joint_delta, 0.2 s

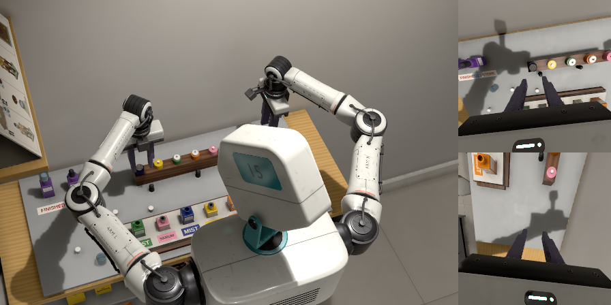R joints 97 35 -94 71 -85 92 -55, 569 -250 159, 0 0 -100, 100 0 0, 40. L joints 87 25 -80 70 -95 97 45, 563 159 138, -1 0 -100, 0 -100 0, 41. Torso joints 348. Base. Camera -544 404 1728, 54 -26 -80, -35 -94 7

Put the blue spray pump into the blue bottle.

L500465493416486482451500 B500500500
